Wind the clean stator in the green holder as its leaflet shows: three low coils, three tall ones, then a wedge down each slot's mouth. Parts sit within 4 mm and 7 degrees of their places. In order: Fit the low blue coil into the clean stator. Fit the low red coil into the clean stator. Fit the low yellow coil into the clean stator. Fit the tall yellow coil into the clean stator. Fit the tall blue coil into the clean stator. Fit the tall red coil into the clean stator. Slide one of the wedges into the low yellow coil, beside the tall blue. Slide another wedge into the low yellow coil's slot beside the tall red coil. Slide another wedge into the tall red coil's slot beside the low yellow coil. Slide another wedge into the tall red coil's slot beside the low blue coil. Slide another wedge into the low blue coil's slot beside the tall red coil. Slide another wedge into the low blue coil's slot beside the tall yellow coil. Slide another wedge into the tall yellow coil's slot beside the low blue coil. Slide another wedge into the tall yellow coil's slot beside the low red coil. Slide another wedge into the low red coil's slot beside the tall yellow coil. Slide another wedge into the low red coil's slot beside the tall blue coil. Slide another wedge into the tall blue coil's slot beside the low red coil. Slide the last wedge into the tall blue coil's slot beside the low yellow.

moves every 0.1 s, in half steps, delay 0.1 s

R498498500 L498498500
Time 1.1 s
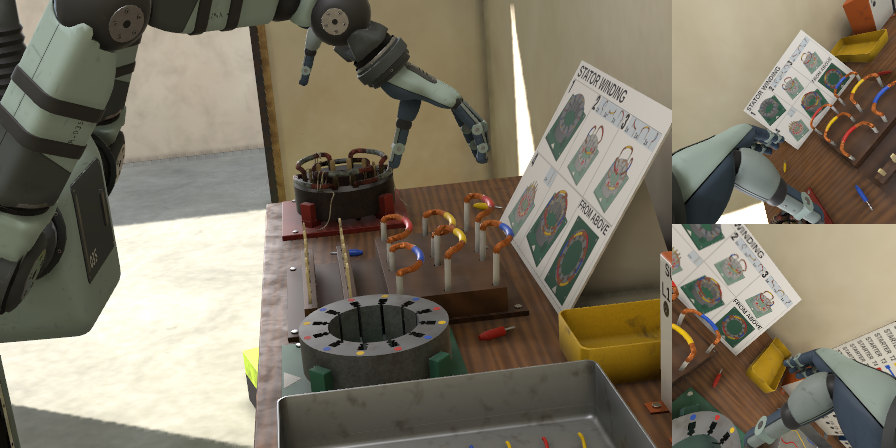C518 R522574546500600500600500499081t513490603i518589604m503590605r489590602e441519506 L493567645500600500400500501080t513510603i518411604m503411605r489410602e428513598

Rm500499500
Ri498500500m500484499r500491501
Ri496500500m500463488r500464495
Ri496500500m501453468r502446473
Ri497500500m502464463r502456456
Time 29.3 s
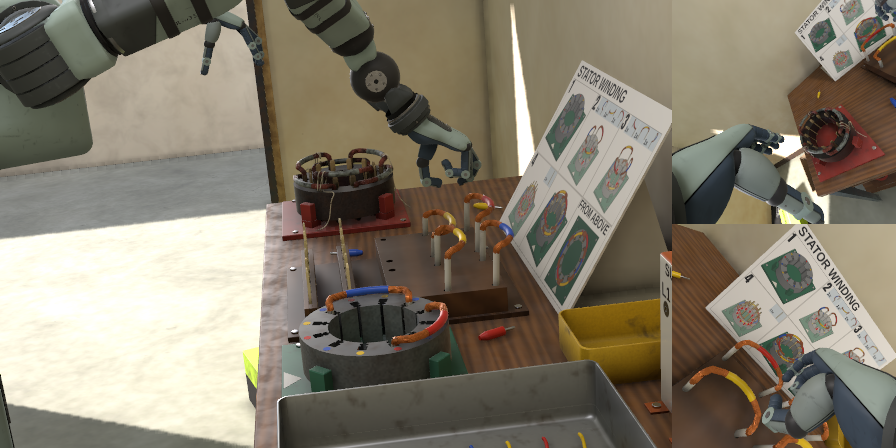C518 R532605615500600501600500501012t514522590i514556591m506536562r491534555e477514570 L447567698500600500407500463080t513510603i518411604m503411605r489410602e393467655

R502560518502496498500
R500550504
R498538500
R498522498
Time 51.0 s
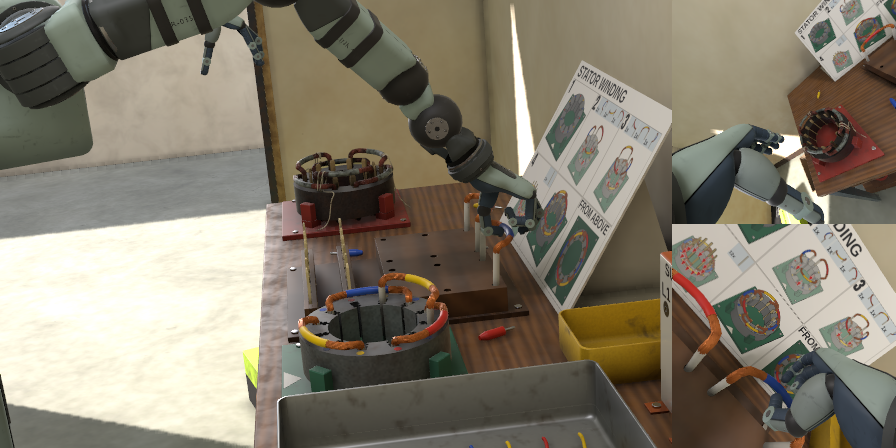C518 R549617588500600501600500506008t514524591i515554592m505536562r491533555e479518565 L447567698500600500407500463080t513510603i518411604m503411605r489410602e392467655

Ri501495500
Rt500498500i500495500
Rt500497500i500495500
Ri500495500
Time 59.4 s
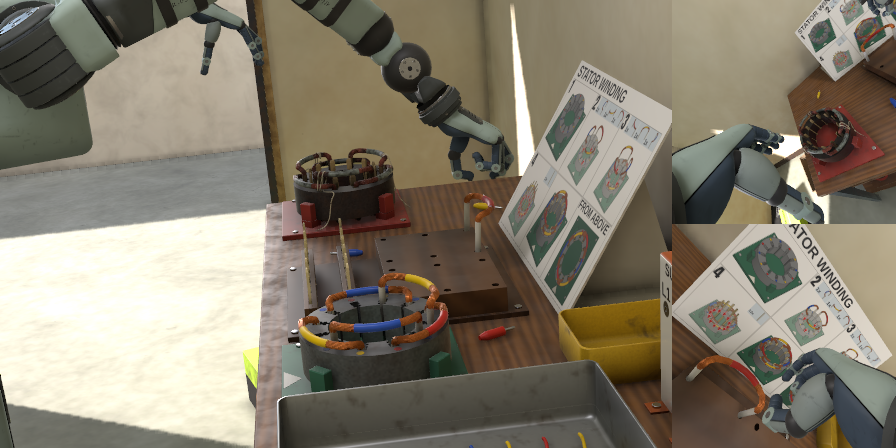C518 R543603614500600501600500492011t514523590i515557591m505536562r492534555e473513586 L447567698500600500407500463080t513510603i518411604m503411605r489410602e392467655

R508550517
R500538502
R497522496
R497512496
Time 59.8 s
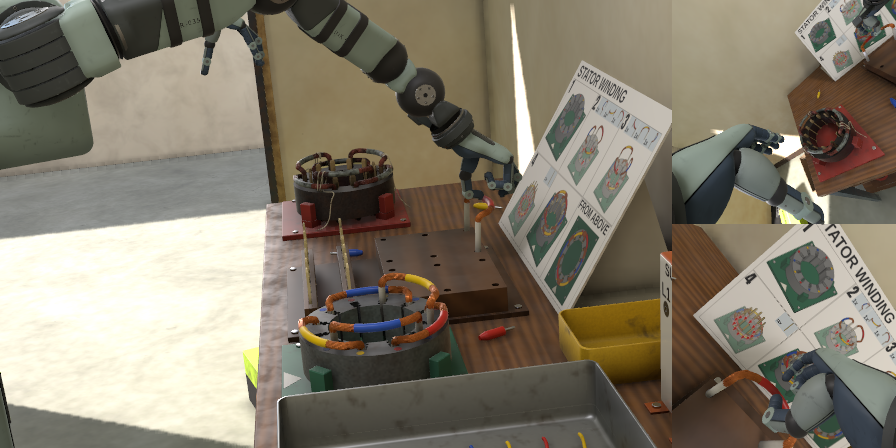C518 R548614623500600501600500505011t514523590i515557591m505536562r492534555e475523589 L447567698500600500407500463080t513510603i518411604m503411605r489410602e392467655

hold
hold
hold
hold
hold
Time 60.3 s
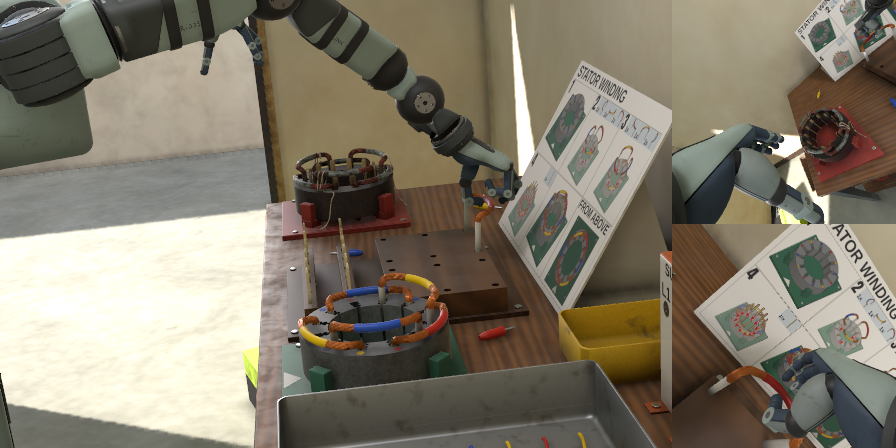C518 R547616622500600501600500505011t514523590i515557591m505536562r492534555e475525589 L447567698500600500407500463080t513510603i518411604m503411605r489410602e392467655

R499498496
hold
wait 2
R498500500500498500500t501503500i500497500
R500500500t500504500i500495500
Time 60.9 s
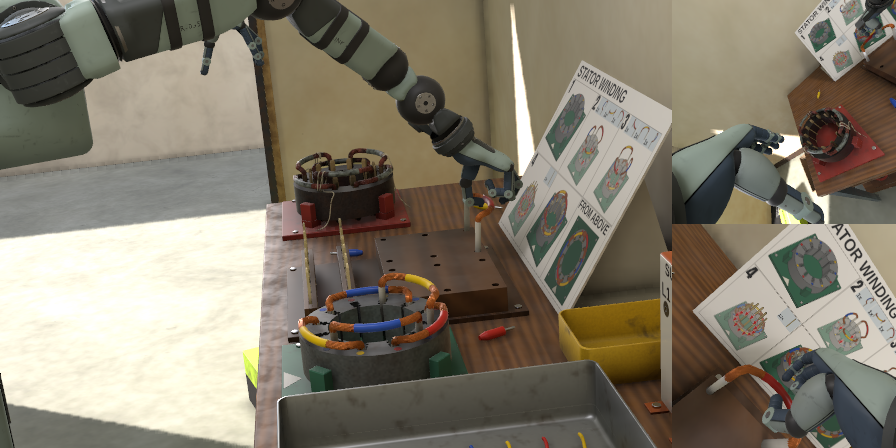C518 R548616622500600501600500505011t514523590i515557591m505536562r492534555e475525589 L447567698500600500407500463080t513510603i518411604m503411605r489410602e392467655

R500500500502500502500t500504500
Ri500495500
R496498500500500500500t500502500i500495500
Ri500495500
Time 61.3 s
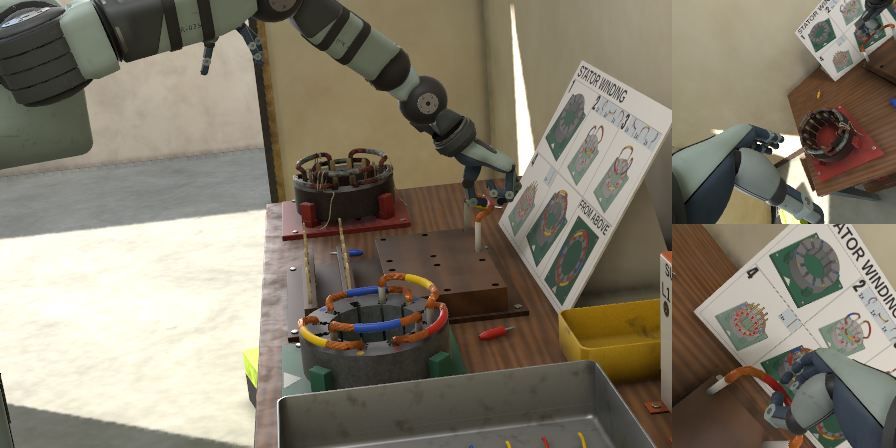C518 R548616622499600502600501506005t514526590i515552592m505536562r492534555e475525589 L447567698500600500407500463080t513510603i518411604m503411605r489410602e392467655

Rt500502500i501495500
Rt500502500i501495500
Rt500499500i500497500
Rt501505497i501495496r500500499
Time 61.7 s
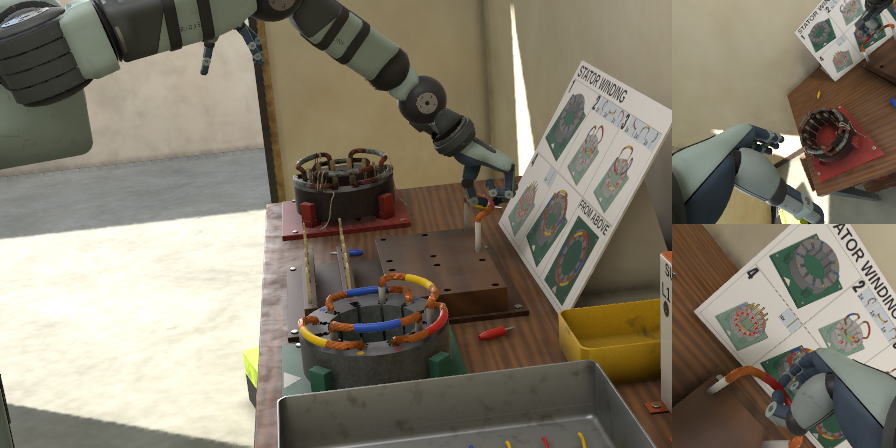C518 R548616622499600502600501506001t514528591i516546592m505536562r492534555e475525589 L447567698500600500407500463080t513510603i518411604m503411605r489410602e392467655

Rt502512493i502490492m500500498r500500498
Rt502517490i503486489m500500497
Rt502516491i503487491r500500498
R498494498t502516491i503486491m500500497r500500498
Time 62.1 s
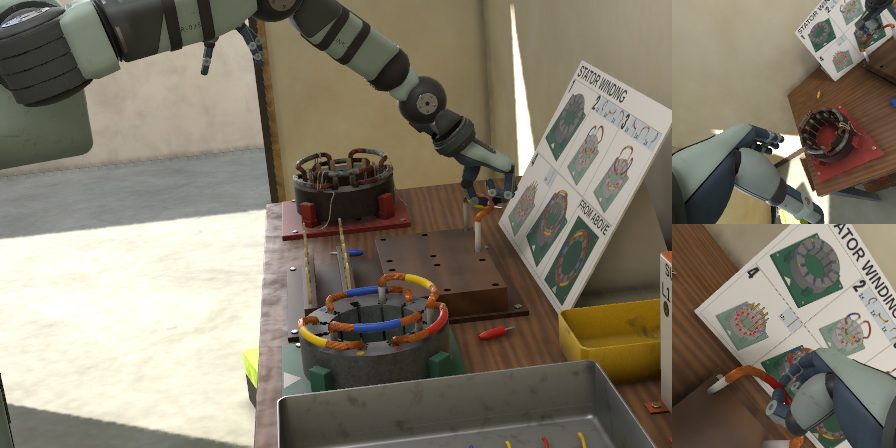C518 R548616622499600502600501506000t515529590i516545591m505536560r492534554e475525589 L447567698500600500407500463080t513510603i518411604m503411605r489410602e392467655

R498478498r500500498
R498460498m500500497r500500498
R498442500r500500498
R498428498
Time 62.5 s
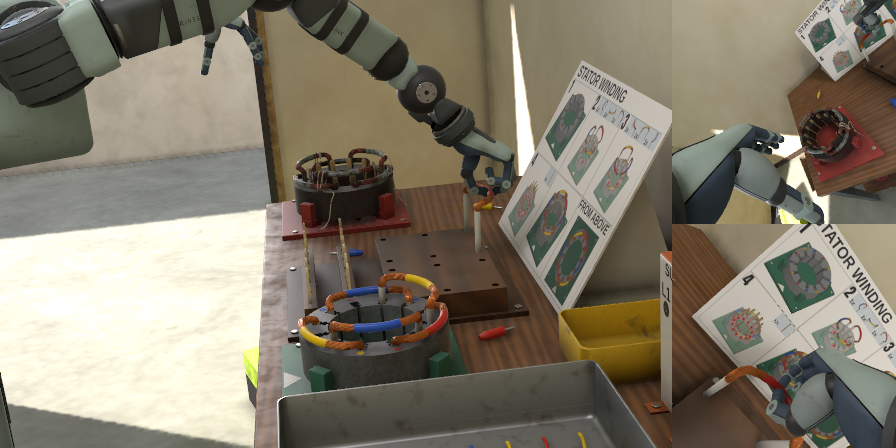C518 R548612622499600502600501506000t515529590i516545591m505536557r492534551e475522589 L447567698500600500407500463080t513510603i518411604m503411605r489410602e392467655

R498408498m500500498r500501498
R495396493500496500500
R479406475500476500500
R458432452498454500500m500501498r500501498
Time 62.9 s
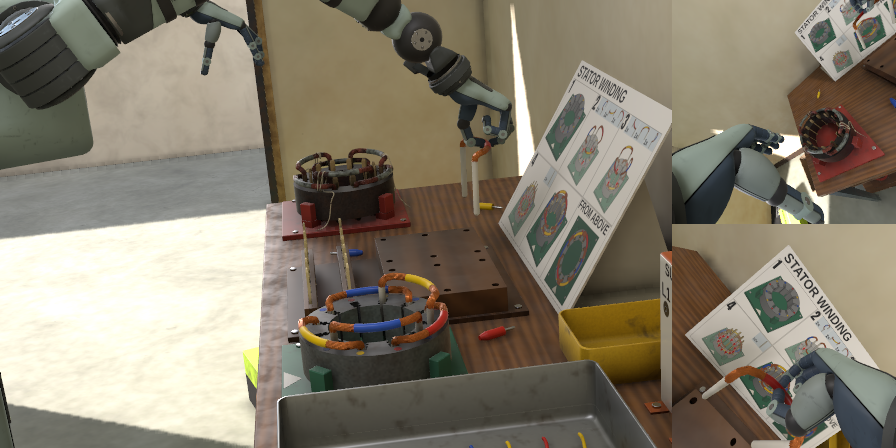C518 R547591621500600502600500509000t515529590i516545591m505536554r492535549e471508586 L447567698500600500407500463080t513510603i518411604m503411605r489410602e392467655

R439460426498432500500e486434383
R423484410500416500500e487456363
R415496403502406500500
R415498403502404500500
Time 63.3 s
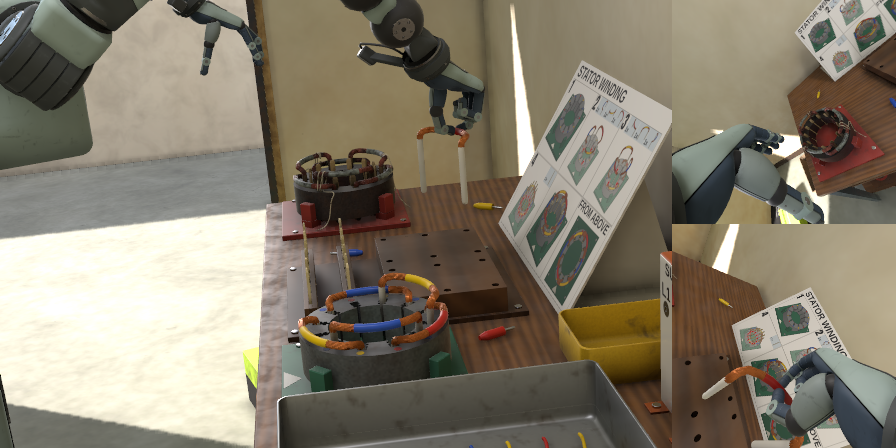C518 R533584605500600500580500559000t515529590i516545591m505537553r492535547e467493562 L447567698500600500407500463080t513510603i518411604m503411605r489410602e392467655

R417498407500406500500
R415500407500406500500
R415500405500404500500
R415498405498404500500
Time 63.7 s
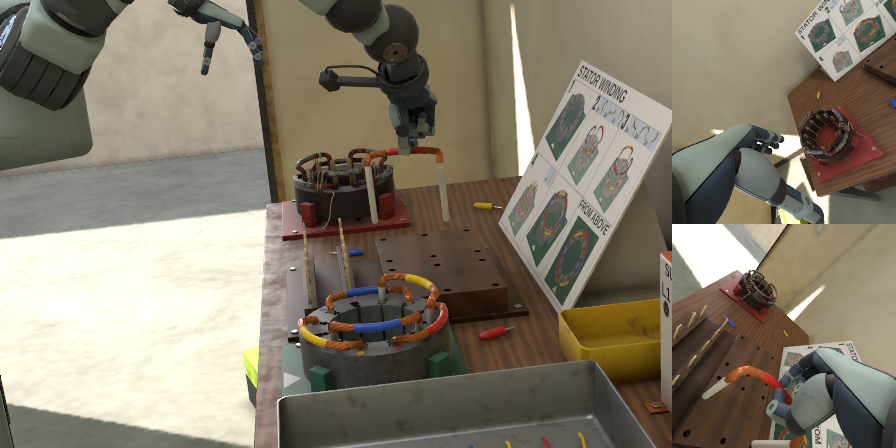C518 R515584584501600501522499597000t515529590i516545591m505537553r492535547e462491540 L447567698500600500407500463080t513510603i518411604m503411605r489410602e392467655

R415498403498404500500
R415500403498404502500
R415500405498406502500
R417500407498408500500
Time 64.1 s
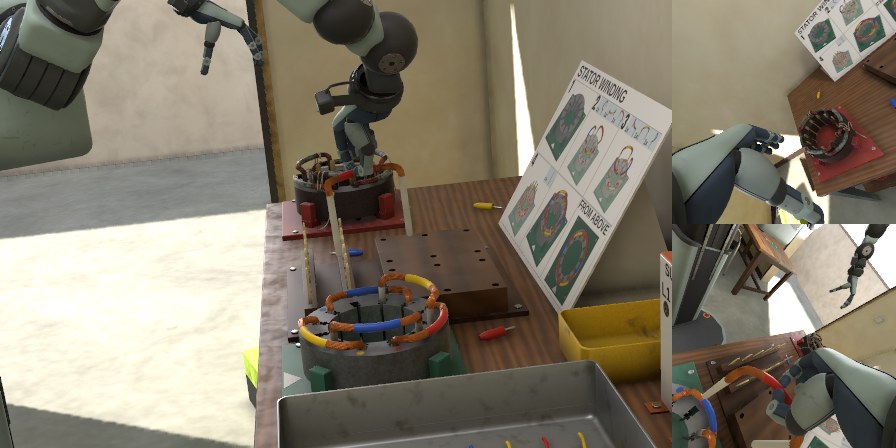C518 R497584563502600501453500588000t515529590i516545591m505537553r492535547e459490537 L447567698500600500407500463080t513510603i518411604m503411605r489410602e392467655

R426506416498418500500
R440514432498434502500
R461526457498458502500
R484532482498480500500
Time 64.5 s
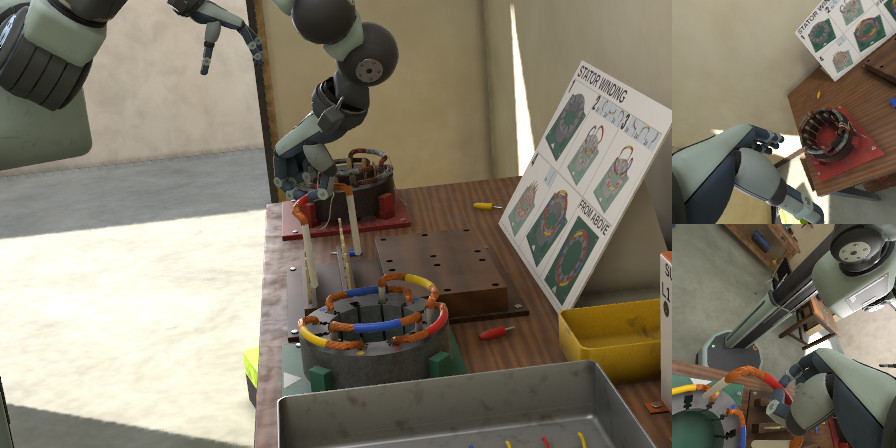C518 R482587547502600501413501550000t515529590i516545591m505537553r492535547e461487550 L447567698500600500407500463080t513510603i518411604m503411605r489410602e392467655

R493524493
R494512497
R496502500498500500500
hold
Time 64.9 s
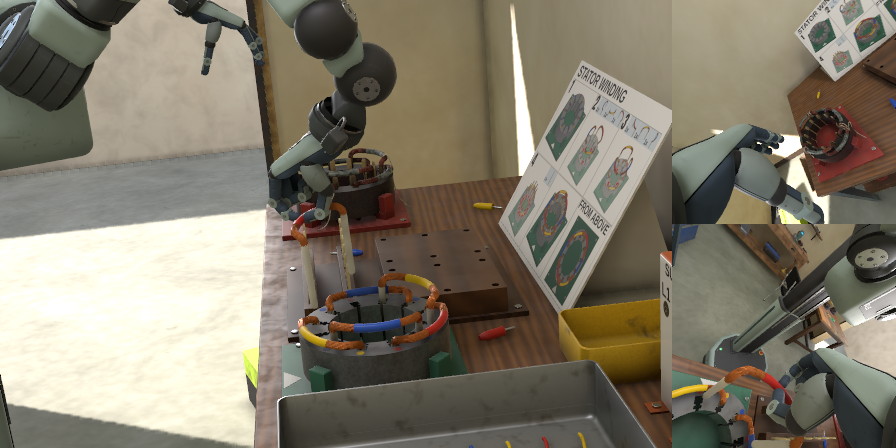C518 R481592546502600501411501546000t515529590i516545591m505537553r492535547e464490554 L448567698500600500407500463080t513510603i518411604m503411605r489410602e392467655

hold
hold
hold
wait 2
R498498504
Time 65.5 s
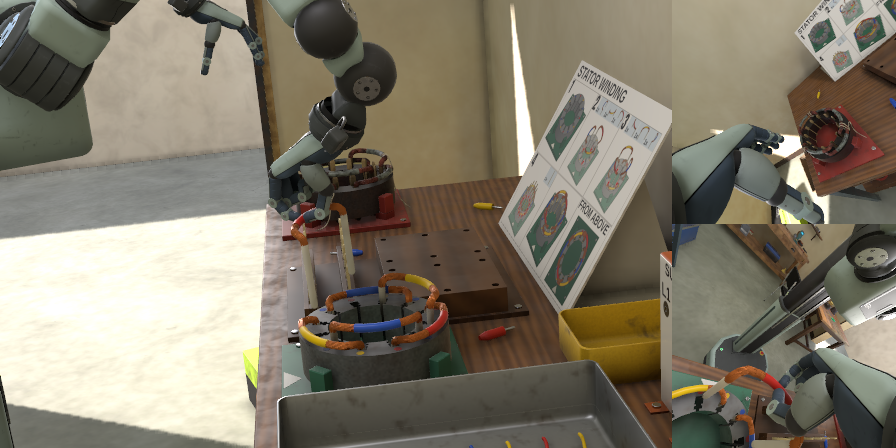C518 R481592546502600500411501546000t515529590i516545591m505537553r492535547e464490554 L447567698500600500407500463080t513510603i518411604m503411605r489410602e392467655

hold
hold
hold
R498508502498498502500
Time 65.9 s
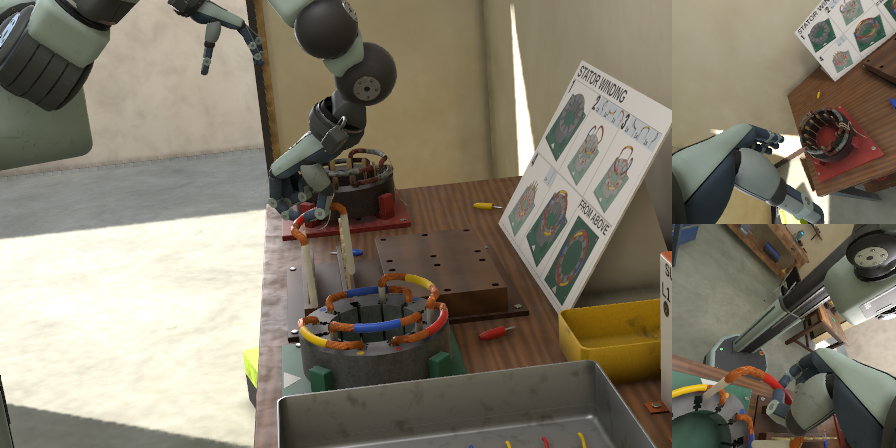C518 R481592546502600500411501546000t515529590i516545591m505537553r492535547e464490554 L447567698500600500407500463080t513510603i518411604m503411605r489410602e392467655

R500520504495498505500
R501532504495498505500
R502540502496500501500
R498536502498500500500
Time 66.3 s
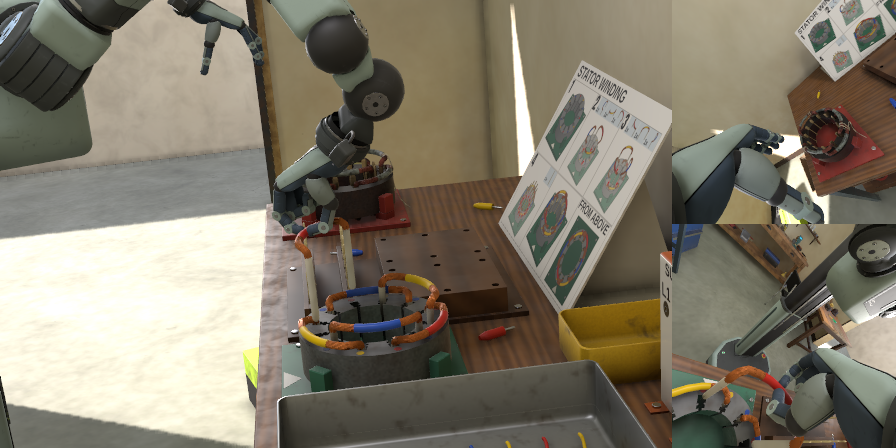C518 R482596547499600498410500544000t515529590i516545591m505537553r492535547e468494555 L447567698500600500407500463080t513510603i518411604m503411605r489410602e392467655

R496528501
R496530500
R498540500
R498548500
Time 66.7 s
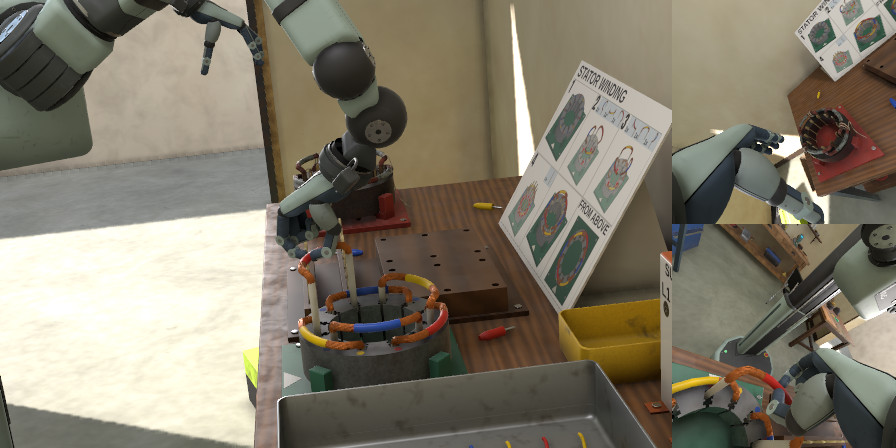C518 R482604547498600497410500544000t515529590i516545591m505537553r492535547e471499556 L447567698500600500407500463080t513510603i518411604m503411605r489410602e392467655

R498550500
R498540502
R498526500
R496512500
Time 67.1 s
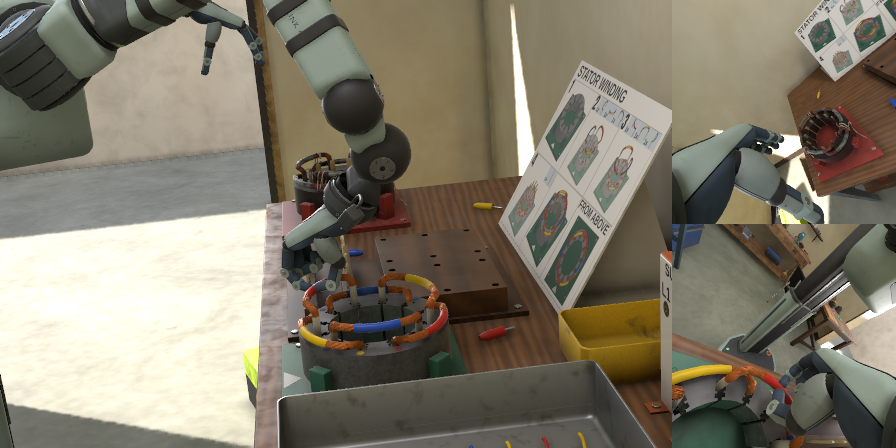C518 R482615546498600497410500544000t515529590i516545591m505537553r492535547e475508555 L448567698500600500407500463080t513510603i518411604m503411605r489410602e392467655

hold
hold
hold
Rt501512493i502489493r500501500
R498496502t500504498i501496498r500501500
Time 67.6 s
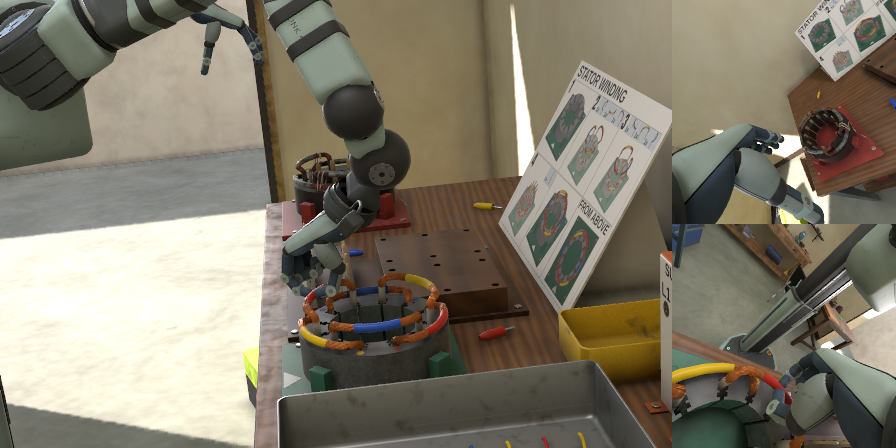C518 R482616546499600497410500544000t515529590i516545591m505537553r492535547e476509555 L447567698500600500407500463080t513510603i518411604m503411605r489410602e392467655

Rt500499500i499500500r500499500
R498496500i500501500r500499500
R498496500t500499500i500501500
R498494502t500499500i500501500
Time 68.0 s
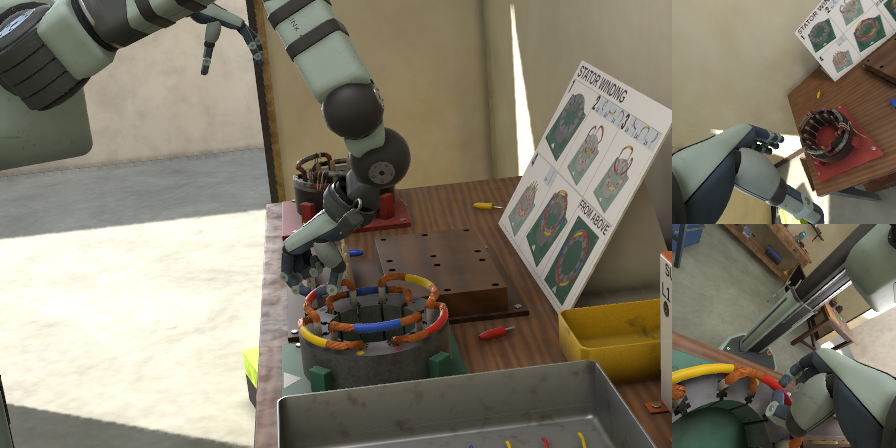C518 R482616546499600497410500544001t515528590i516546592m505537553r492535547e476509555 L447567698500600500407500463080t513510603i518411604m503411605r489410602e392467655

R498474502t500497500i499503500
R498454500t500494500i499508500m500499503r500499502e483462494
R496446500t500494501i499509500m500500505r500499504
R496448501t500497500m500500505r500500506
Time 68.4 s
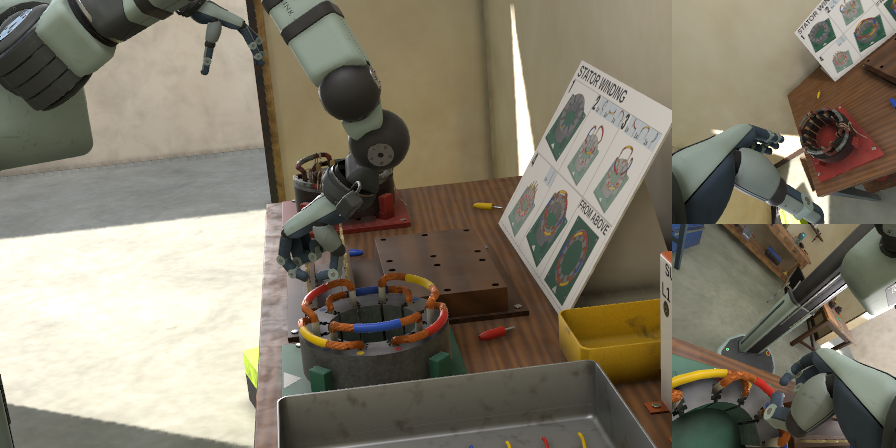C518 R482611546499600497410500544006t515525590i515550592m505537553r492535547e474504555 L448567698500600500407500463080t513510603i518411604m503411605r489410602e392467655

R496468501m500500505r500499505
R498490502m500500505r500500504
hold
Rr500500502
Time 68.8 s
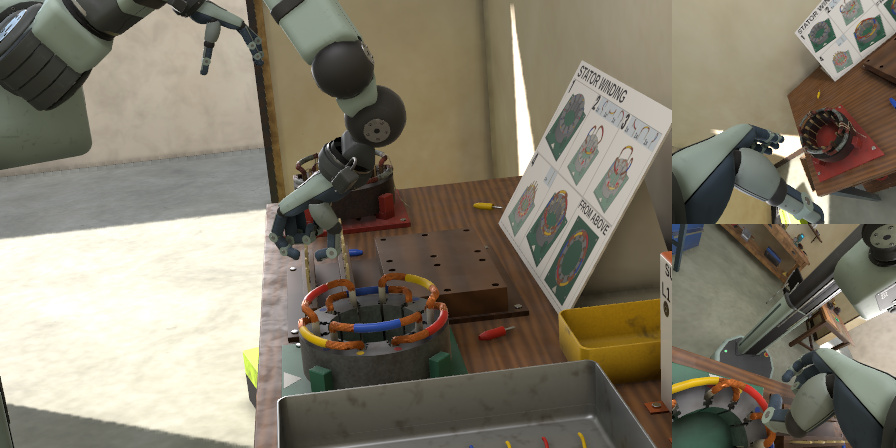C518 R482604546499600497410500544012t515522590i515556592m505537561r492534554e471499555 L447567698500600500407500463080t513510603i518411604m503411605r489410602e393467655

hold
Rt500498503i499504504
Rt500489511i498514512
Rt501477514i498525513
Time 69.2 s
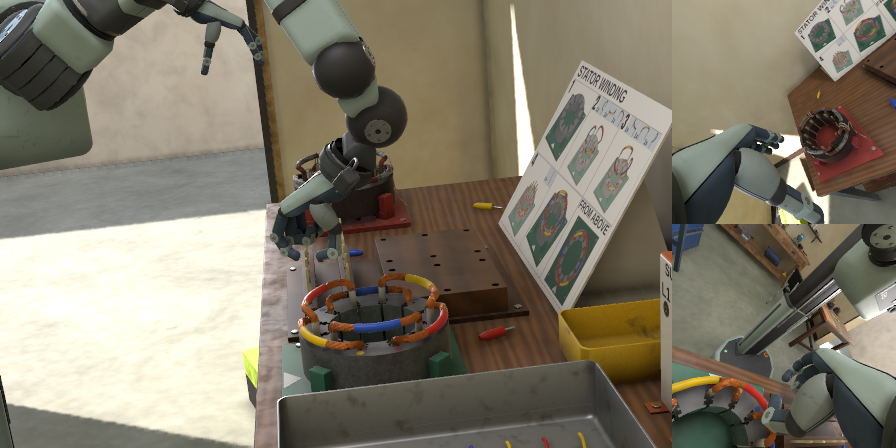C518 R482604546499600497410500544013t515522591i514557593m505537562r492534556e471499555 L447567698500600500407500463080t513510603i518411604m503411605r489410602e393467655

Rt501474510i500525507
R498498500t499479503i501518500
Rt498489499
Rt498494499
